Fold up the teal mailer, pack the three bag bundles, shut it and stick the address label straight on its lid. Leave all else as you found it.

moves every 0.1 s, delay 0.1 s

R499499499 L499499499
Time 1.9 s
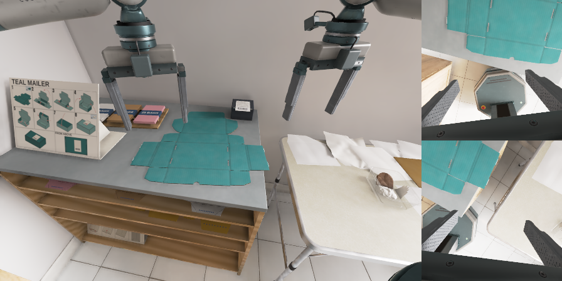C539 R568559353500600500597500524128e635508304 L466559342500600500597500524128e393506301

R499497499 L499498499
R499494499e499495502 L499494499e501496501
R499488498e499489501 L499488498e501490501
R500481498e499482501 L499481498e500483501
R500475498e499476501 L499475498e501478501
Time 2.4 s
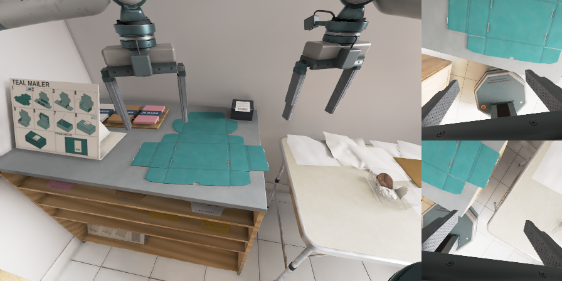C539 R568559353500600500597500525128e635508304 L466559342500600500597500524128e393505301

R500469498e498472502 L499470498e501474501
R499465499e498470502 L499466499e502471501
R499466499e498469502 L500467499e502471501
R499466499e498469502 L500467499e502471501
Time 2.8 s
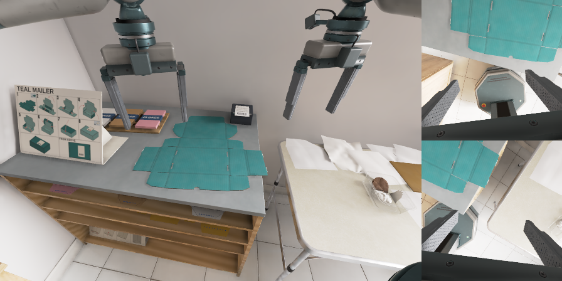C539 R568558352500600500597500525128e635508303 L466558342500600500597500525128e393505300

R499468499e498470502 L500468498e501471501
R499470499e499471502 L499470498e501472501
R499470498e499471502 L499470498e500472501
R499470498e499471502 L499470499e500472501
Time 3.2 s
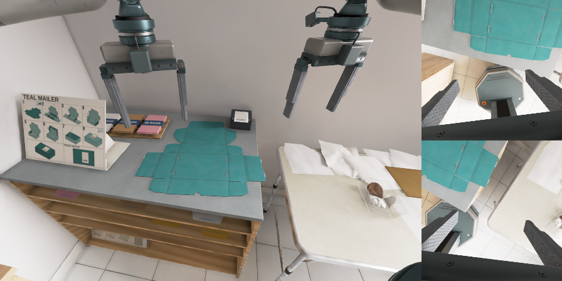C539 R568557353500600500597500525128e635507303 L466558342500600500597500524128e393505300

R499469498e499470501 L499469499e501472501
R499470499e499471502 L499471499e501473501
R499471499e499471502 L499472498e501473502
R499469499e499470502 L500470498e501472501
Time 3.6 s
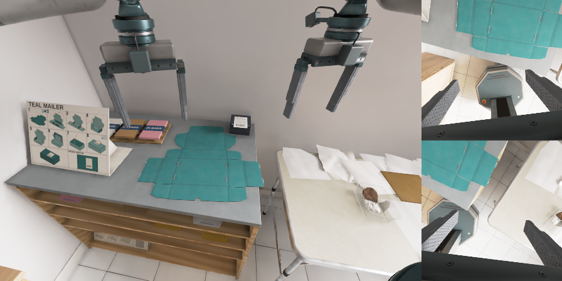C539 R568557352500600500597500525128e635507303 L466557342500600500597500525128e393505300

R499470498e499470502 L499471498e501472502
R499469498e499470501 L499469499e501471501
R499470498e499471501 L499470499e501472501
R499471499e499472502 L499471499e501473501
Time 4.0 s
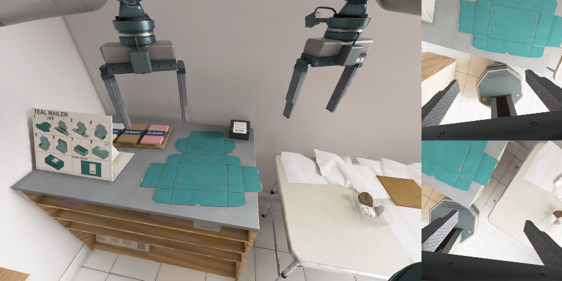C539 R568557352500600500597500525128e635507303 L466558342500600500597500524128e393505300

R499471499e499472502 L499472498e501474502
R499471499e499471502 L499471498e501473502
R500469498e499470501 L499470498e501472502
R500470498e499471501 L499471498e500472502
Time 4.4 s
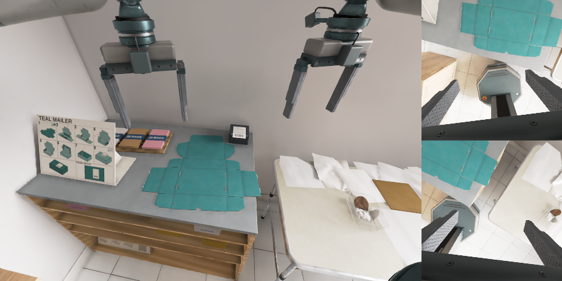C539 R568557353500600500597500525128e635507303 L466558342500600500597500524128e393505300

R499474498e500472502 L499474498e500474502
R499480498e500477502 L499480498e500479502
R499487499e499484502 L499487499e500486502
L499493499
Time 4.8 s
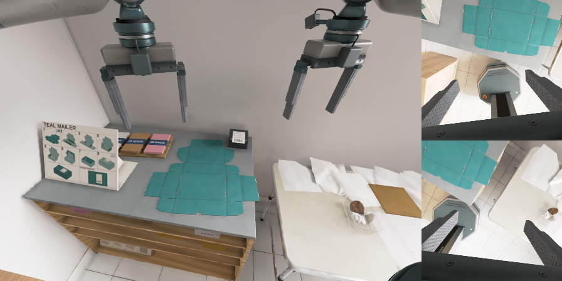C539 R568558352500600500597500525128e635508303 L466559341500600500597500524128e393505300

hold
hold
hold
hold
B501503497
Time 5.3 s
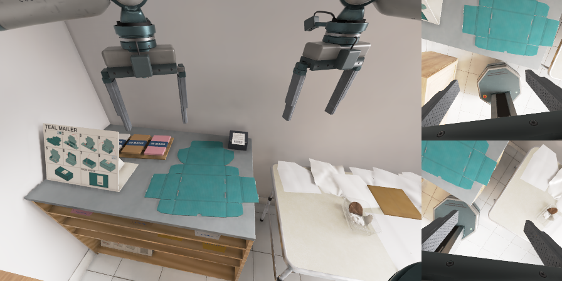C539 R568559353500600500597500525128e635508303 L466560342500600500597500524128e393505300

R499498498 B504511487
B509522472
B514533458
B519543446
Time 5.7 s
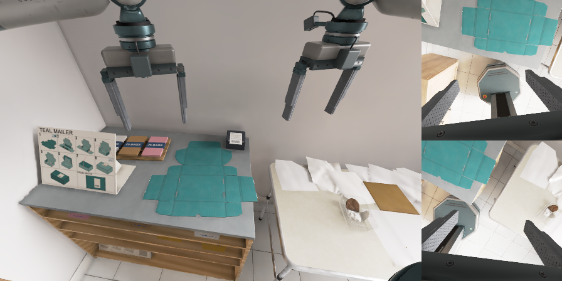C539 R567559353500600500597500525128e634508304 L465559342500600500597500524128e391506301

B523550437
B525555430
B526557426
B527558425
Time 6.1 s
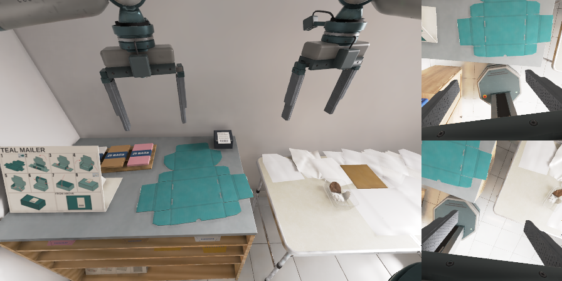C539 R568559353500600500597500525128e635508304 L466560342500600500597500525128e392506301

B526555429
B523550435
B519544444
B515535455
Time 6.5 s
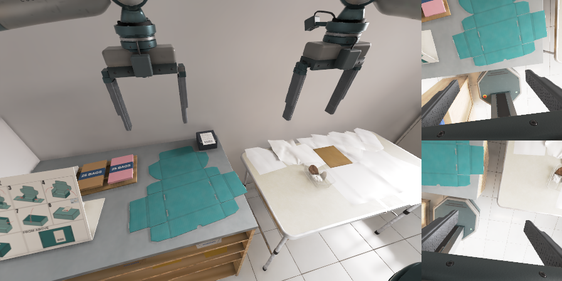C539 R568559353500600500597500525128e636508303 L466560342500600500597500524128e394505301

B510524469
B505513484
hold
hold
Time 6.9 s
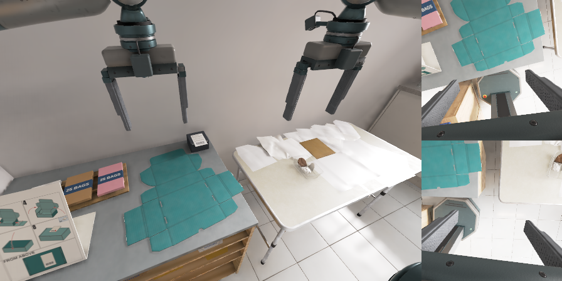C539 R568559352500600500597500524128e637508303 L466560341500600500597500524128e394505300

hold
hold
hold
hold
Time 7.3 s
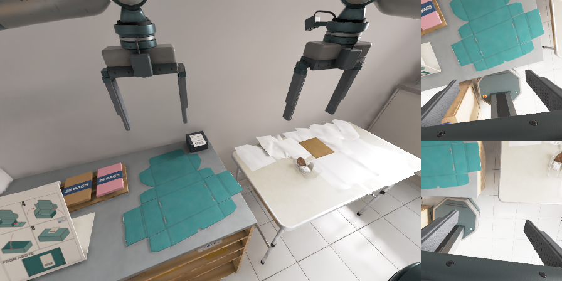C539 R568559352500600500597500525128e635508303 L466559342500600500597500524128e392505301

hold
hold
hold
hold
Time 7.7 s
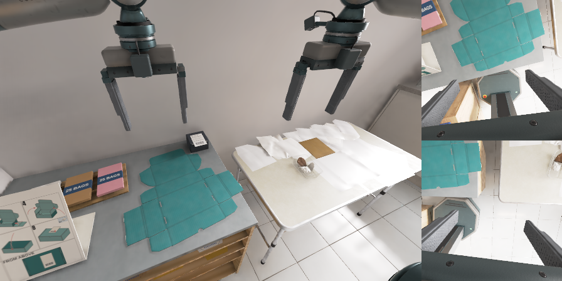C539 R568559352500600500597500525128e636508303 L466559342500600500597500524128e393505300

hold
hold
hold
L500500498500499499500
